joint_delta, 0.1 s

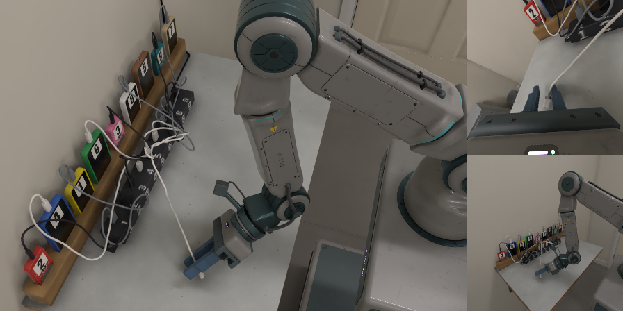R joints -9 53 6 140 153 70 -153, 472 213 34, 62 62 -49, 34 -77 -54, 23. Torso joints 524. Base. Camera 281 528 891, 18 -55 -81, -95 -31 -1

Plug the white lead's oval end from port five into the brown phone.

R499503499497501497503499 B500500500
